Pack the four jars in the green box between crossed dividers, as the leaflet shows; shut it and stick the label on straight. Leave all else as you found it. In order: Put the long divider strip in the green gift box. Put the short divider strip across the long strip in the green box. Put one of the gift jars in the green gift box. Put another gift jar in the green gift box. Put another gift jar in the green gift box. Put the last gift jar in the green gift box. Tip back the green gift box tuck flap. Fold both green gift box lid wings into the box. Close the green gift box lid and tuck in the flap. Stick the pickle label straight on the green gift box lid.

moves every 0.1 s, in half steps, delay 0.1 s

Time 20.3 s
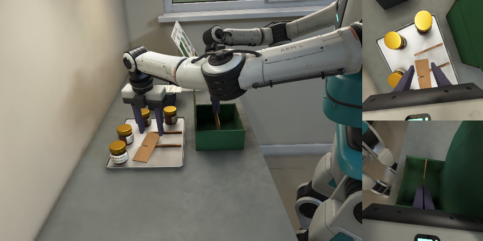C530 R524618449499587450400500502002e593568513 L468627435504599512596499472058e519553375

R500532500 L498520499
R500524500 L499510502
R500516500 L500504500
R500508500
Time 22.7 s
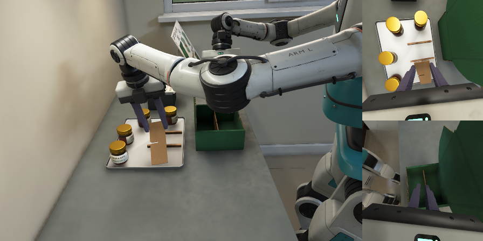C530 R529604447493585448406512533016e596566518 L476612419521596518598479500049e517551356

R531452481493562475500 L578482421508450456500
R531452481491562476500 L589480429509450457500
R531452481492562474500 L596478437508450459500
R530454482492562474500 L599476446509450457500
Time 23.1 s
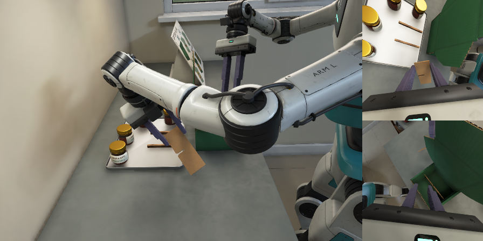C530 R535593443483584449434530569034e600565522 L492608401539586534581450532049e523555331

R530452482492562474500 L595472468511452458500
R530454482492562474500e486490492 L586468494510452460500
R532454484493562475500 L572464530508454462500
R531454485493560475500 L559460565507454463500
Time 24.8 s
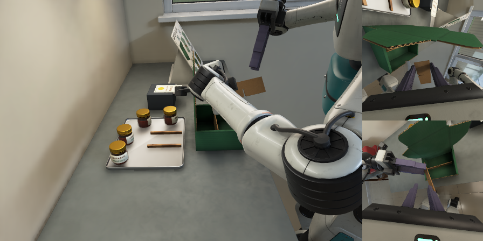C530 R549572435471588462533547582034e591556519 L532590434533547582481418554049e538558309

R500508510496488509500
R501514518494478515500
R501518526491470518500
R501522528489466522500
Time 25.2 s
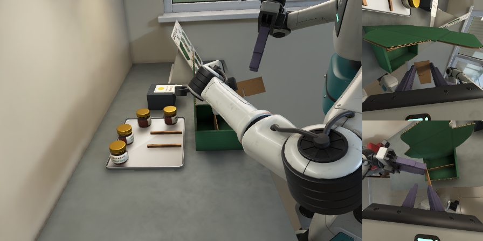C530 R550574437469585457522551583034e597559522 L532589434533547582481418554049e538558309

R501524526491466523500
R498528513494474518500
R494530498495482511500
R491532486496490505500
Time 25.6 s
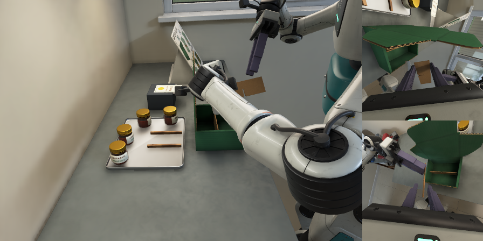C530 R550579442469577444494557582034e612567528 L532589434533547582481418554049e538558309

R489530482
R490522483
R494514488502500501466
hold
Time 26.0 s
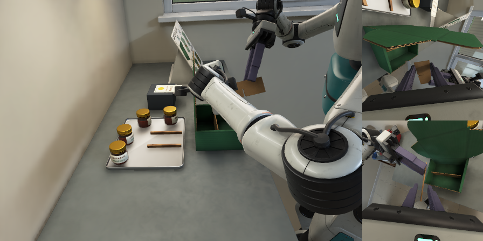C530 R547585439470575441489558581034e612571526 L532590434533547582481418554049e538558309

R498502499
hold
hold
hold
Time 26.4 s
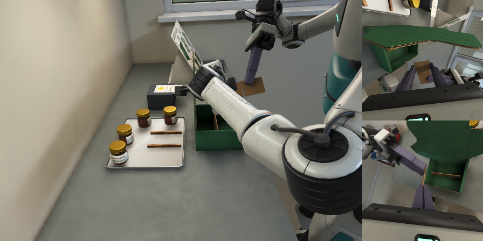C530 R547586438469576442489558581002e612572526 L532589434533547582481418554049e538558309

hold
hold
hold
L502500501498500499515
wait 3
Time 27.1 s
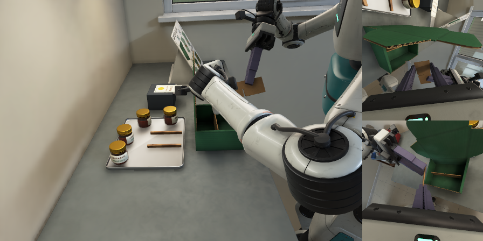C530 R547586438469575442489558581002e612572526 L532589434533547582481418555053e538558309

hold
hold
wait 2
L495494489
L491486476500502503500
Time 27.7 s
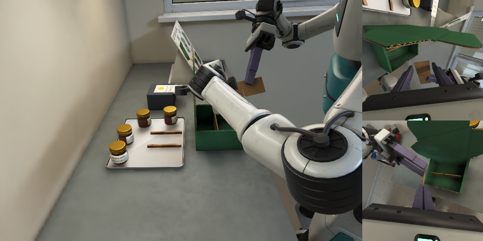C530 R547586438469575442489558581002e612572526 L532589434533547582480419555064e538558309

L482474457501508508500
L475462442503514517500
R494508501504502501500 L473448433506526529500
R486516502512506504500 L469442430506536539508
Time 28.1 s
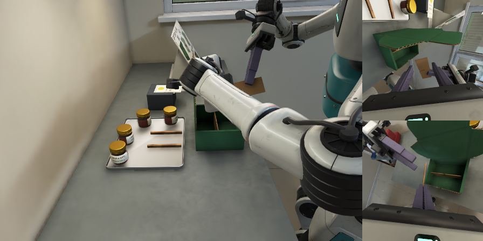C530 R547586438469576442489557581002e612572526 L527583423535549580493416554064e540553305

R474530505525508506500 L461444434506540546500
R463544510537510510500 L453452446506544549500
R455552511545514513500 L436468468503544550500
R451554513547516514500 L417486491500544547500e437508573
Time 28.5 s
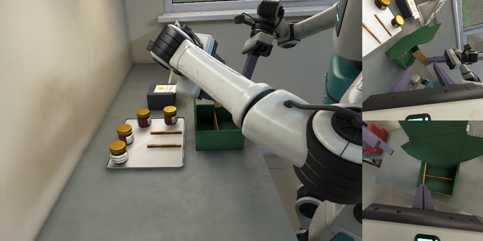C530 R541594440462584462492538592002e605570523 L518571410539558571538419545072e539549304

R454550516545516513500 L399504515497542545500
R461544513541512512500 L389516533496540546500
R471530509530508510500 L395526545497538545500
R481518506518506506500 L407534553498536543500
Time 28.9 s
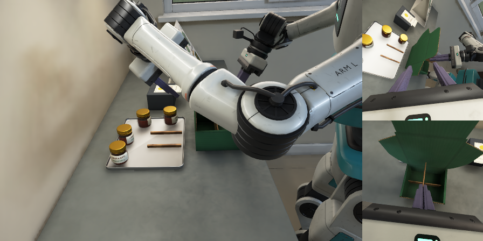C530 R531604443452588494500506600002e593568513 L496572414538571559574438527072e525550324

R492508504508504503500 L431546566499534542500
L455558581502530541500
L476568594504528538500
L488576601506528536500
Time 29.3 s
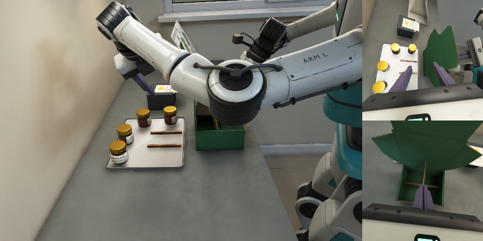C530 R529606444450587500502501600002e590568510 L483583429529580552593463505072e518549344

L493578604508526536500
L496576604510526534500
L497570595508524530500
L496560584505520526500
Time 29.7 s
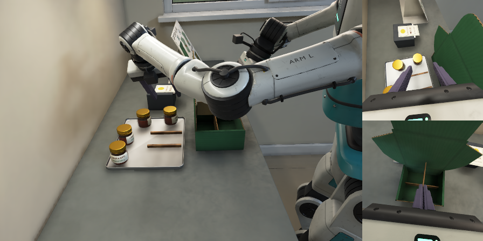C530 R530606443450587500502501600002e590568510 L483599451521583552598486484072e518554358

L497544562505514521500
L499530539504510515500
L499514519
hold
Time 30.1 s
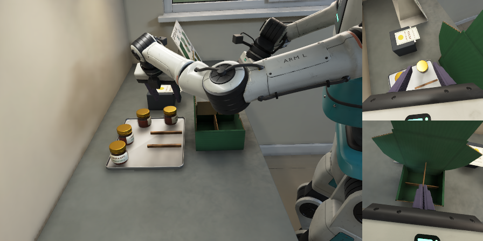C530 R529606443450587500502501600002e591568510 L482607462515584552596499473072e519557368

hold
hold
R498508499503498500500 L502510504
R497516498 L501522508
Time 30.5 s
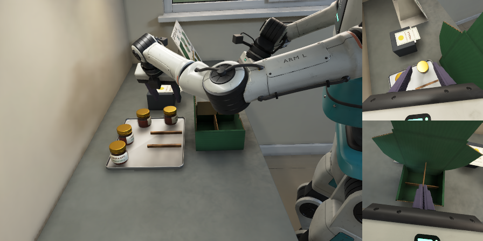C530 R529606443450587500502501600002e591568510 L482607463515584553596500474072e519557368

R497526498 L501536516
R497534500500498500500 L500546520
R499534502 L501546518
R500530500 L502538514
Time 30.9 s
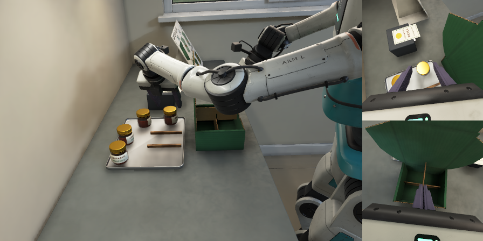C530 R529612443450587501501500600002e591570510 L483616466515584553596499473072e520559372

R500528500 L500524510
R500528500 L501514506
R500530500
R500532500
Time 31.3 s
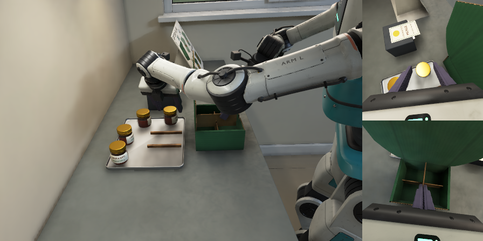C530 R529618443450587500500500600002e593572510 L483621468515584553596500474072e522561375

R500532500
R500528500
R500522500
R501514498
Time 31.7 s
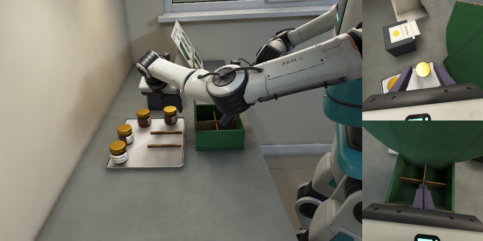C530 R529625443450587500500500600002e595575510 L483620468515584553596500474072e522561375

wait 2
R500502500500500500514 L500500500500500500460
L500500500500500500460
L500500500500500500460
hold
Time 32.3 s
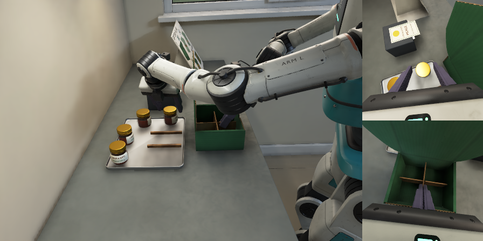C530 R529626443450587500500500600004e596576510 L483620468515584553596500474071e522561375

R500502500 L500500500500500500460
L500500500500500500490
L500500500500500500490
L500500500500500500490
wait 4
R502488501 L500488500
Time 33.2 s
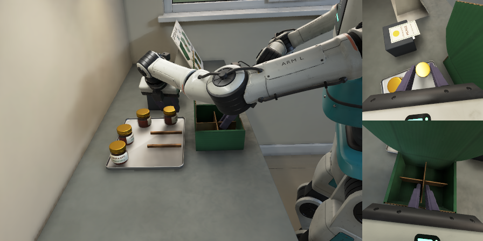C530 R529626443450587500500500600016e596576510 L483620468514584553596500474048e522561375

R502472501 L500470500
R505452504 L499440502500498500500
R509436512500496500500 L500414503500496500500
R510428534500488500500 L504394505502490501500
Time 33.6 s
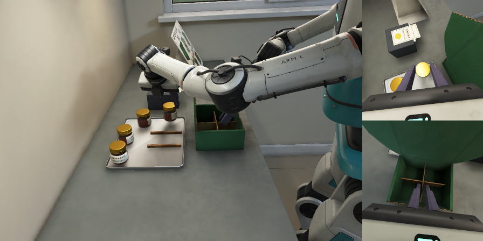C530 R529621444450587500500500600016e595574510 L483614468514584553597500474048e521559374

R512428558501480498529 L507384510502484501500
R514434579501472498500 L509380514504478501500
R515442595500464500500 L513380519504472501500
R516446603500462500500 L512380521504468501500
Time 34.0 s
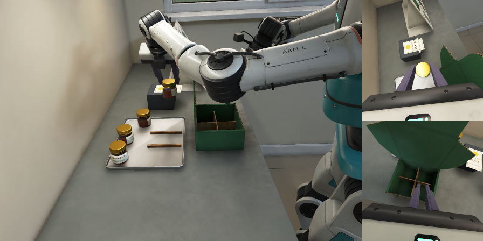C530 R532605455451587494486499599016e601565523 L484590470507583555599501486048e517550370

R516444606500462500500 L515380521504468501500
R516446606500462500500 L514382518504466501500
R516446606500462500500 L520390517506466499500e498454516
R515452598500464500500 L538412513506462499500
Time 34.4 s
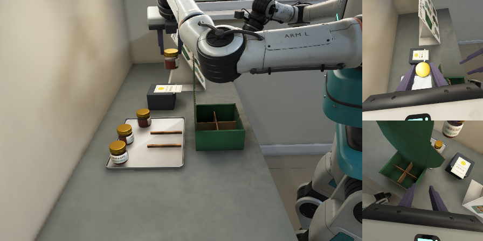C530 R536593478454587480459499591045e623553539 L487564474492581557599502511048e515539370

R513458584500468500500 L557436507504458498500
R511470560501478498500 L580466499502454497500
R507480538501486498500 L598492492502452494500
R504492518 L604510487502450494500
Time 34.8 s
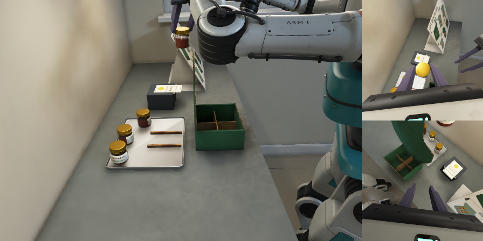C530 R539584496460586470439500579045e634547543 L499549475475580555591501541048e516532373

L596524484500450493500
L571544478500450493500
R500502500500500500500 L541566468499452494500e507500525
R500500497 L510592460496456495500e500494497
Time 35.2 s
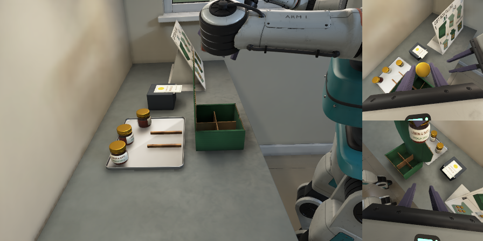C530 R540583499461587469437500578045e634546543 L519554471459580543570497572048e517531380

L488606456495458496500e497506490
L477614453495460496500
L476612452495460496500
L479602457495464496500
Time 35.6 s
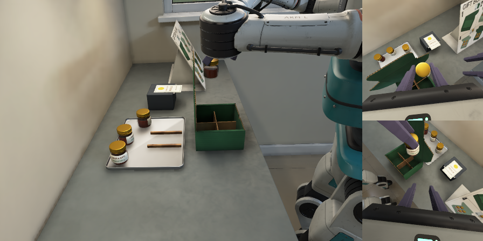C530 R540583498461587469437500578045e634546543 L518576462450582526543498590048e517534379

L483588463497470498500e501520496
L487564473498478499500e502506501
L492536484498486499500e502506504
L498516493498494499500
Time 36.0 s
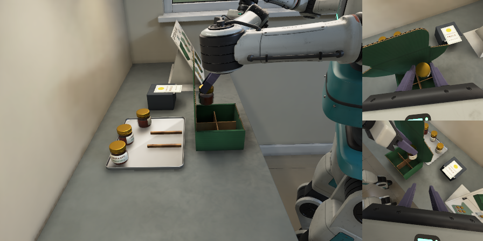C530 R540583498461587469437500578045e634546543 L513596454446584512521500598048e517540378

hold
hold
hold
L502510501
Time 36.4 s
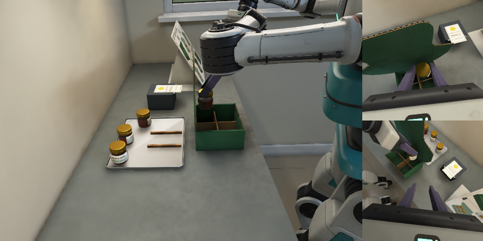C530 R540583498461587469437500578045e634546543 L513598453447584510519500598048e517541378

L500526500
L500546500
L500560500
L500566500
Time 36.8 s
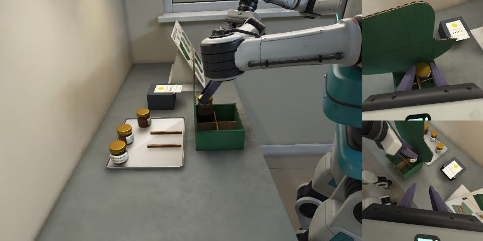C530 R540583498461587469437500578045e634546543 L513605453447584510519500598048e518544378

L500562500
L500550500
L500536500
L500520500
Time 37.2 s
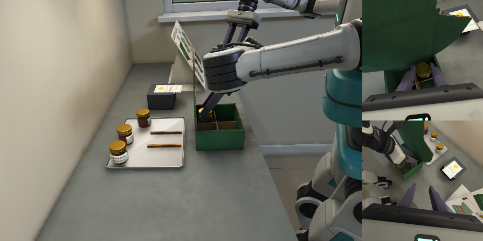C530 R540583498461587469437500578045e634546543 L513618453447584510519500598048e519551378

L500512500500500500512
hold
hold
hold
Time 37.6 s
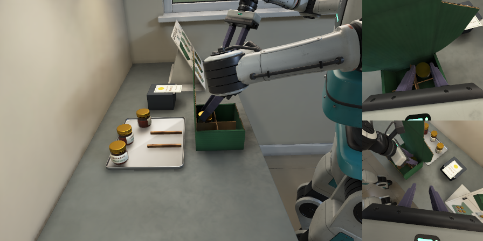C530 R540583498461587469437500578045e634546543 L513621453447584510519500598048e520553378

hold
hold
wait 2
L503490500
L506476499
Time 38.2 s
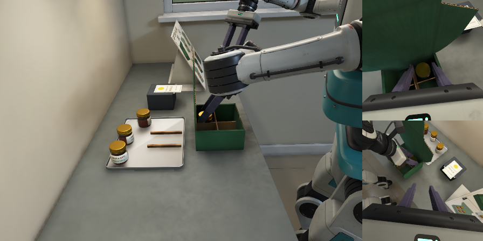C530 R540583498461587469437500578045e634546543 L513620453447584510519500598060e520553378

L506450499501502498500
L508428499501504498500
L510406500501506498500e488446493
L512390501501510496512
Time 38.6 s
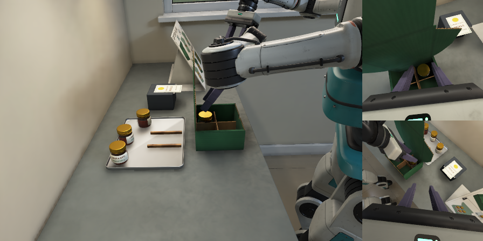C530 R540583498461587469437500578045e634546543 L515608453448584512521499598060e518548377

L512378501502512494500
L512376501503514492500
L509376502503516492500e497426483
L509378502502516494500e500414480
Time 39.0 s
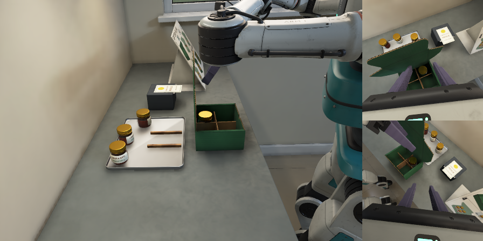C530 R540583498461587469437500578045e634546543 L517581453453586519530496595072e516535374

L499388502502516494500e504424478
L484404501502518497500e503452475
L453434503503522502500
L424466502502524507500
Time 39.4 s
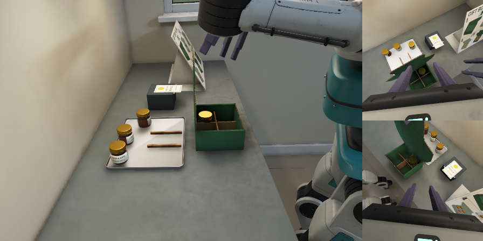C530 R540583498461587469437500578045e634546543 L515558454458587527543493590072e516519369

L397494501502524511500
L382512502501526516500
L377522502501528516500e495542459
L382530502501528516500
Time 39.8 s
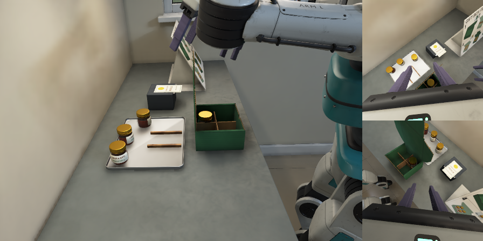C530 R540583498461587469437500578045e634546543 L492557455457583535560497580072e515522360

L395546505501526513500
L412566508501526508500
L435590511500524503500
L450610510498522499500
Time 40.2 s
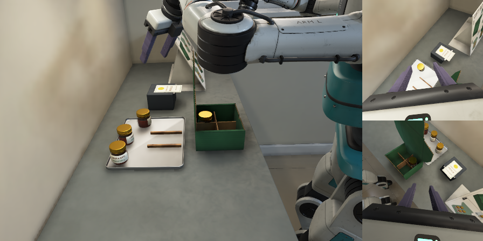C530 R540583498461587469437500578045e634546543 L471569456460580544575501566072e514531356

L461620513497522498500
L465620514495522496500
L471612513496520495500
L475598511498518496500
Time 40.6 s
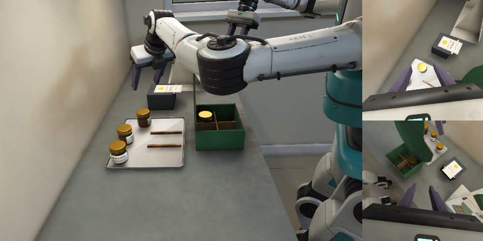C530 R540583498461587469437500578045e634546543 L462593459470583547585501553072e515542359

R500500500 L481572509498514499500
L491544506498508499500
L496520505
hold
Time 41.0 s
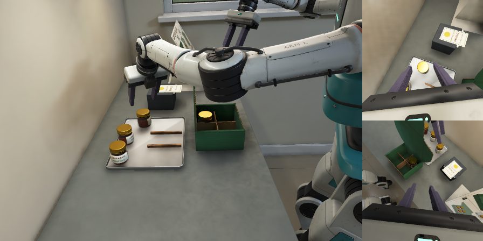C530 R540583498461587469437500578045e634546543 L459607461476584548589499545072e516549365

hold
hold
hold
L499510502
L496520505
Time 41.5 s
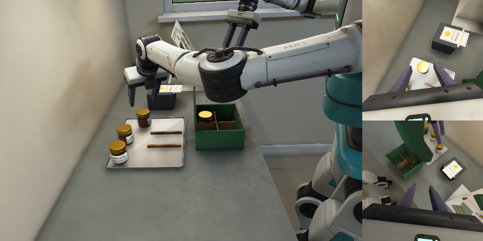C530 R540583498461587469437500578045e634546543 L459607461476584548589500546072e517549365

L493536510502502501500
L491544513
L492546514499500502500
L493536512
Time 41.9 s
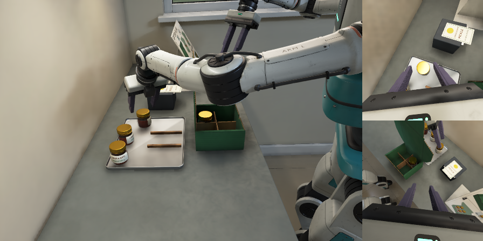C530 R540583498461587469437500578045e634546543 L457615463476584549589500545072e518552369

L495524506
L498514503
L500506503
hold
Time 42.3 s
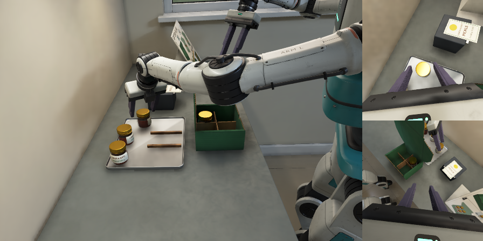C530 R540583498461587469437500578045e634546543 L456620464475584549589500545072e519554373

hold
L498500499500500500460
L498500499500500500460
L500500500500500500460
L500500500500500500460
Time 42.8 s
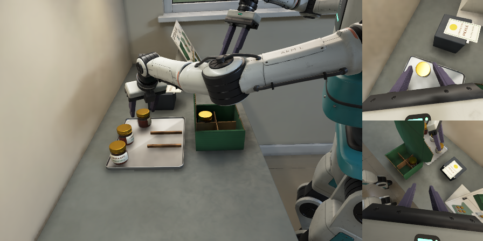C530 R540583498461587469437500578045e634546543 L456620464475584549589500545057e519554373

L500500500500500500490
L500500500500500500490
L500500500500500500490
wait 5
L500486500
L500468500
L503440502
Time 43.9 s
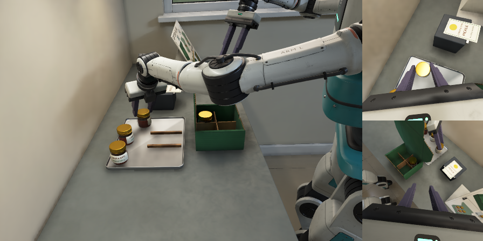C530 R540583498461587469437500578045e634546543 L456620464475584548589500545048e519554373

L509418504501498498500
L522404514501496498500
L537402524500494500500
L554406535500490500500
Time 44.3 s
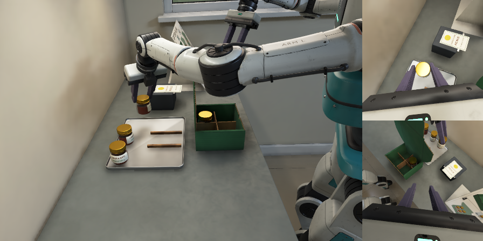C530 R540583498461587469437500578045e634546543 L459604466475584548589500546048e517547370

L566410541501486498500
L573414546501486498500
L574416547500486497500
L576418546500486497500
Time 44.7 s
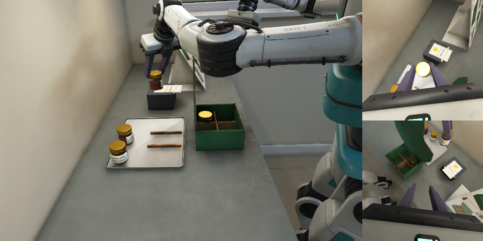C530 R540583498461587469437500578045e634546543 L472584474471584546584499554048e516538372

L578420542500484500500
R500500500 L586434528500478500500
L592450513500474500500
L599472493500466500500
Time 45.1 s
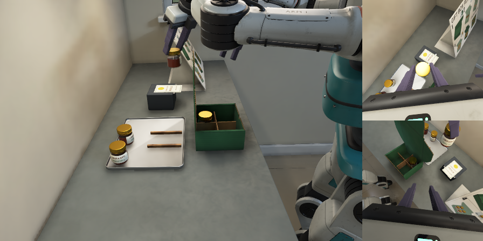C530 R540583498461587469437500578045e634546543 L490567482465584541576499565048e518528381

L604490477499460502500
L600506465499458502500
L589516454497460500500
L561534438497466500500
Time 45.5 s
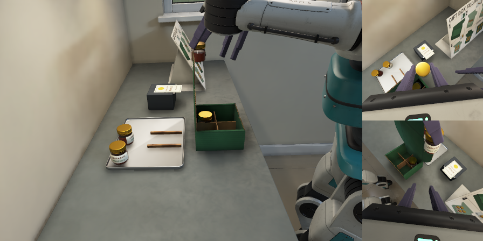C530 R540583498461587469437500578045e634546543 L512564478454583530555500584048e520523387

L532550426500472500500e493500480
L503568415500476497500e482502450
L486578408500480497500e479518435
L478582405500482497500
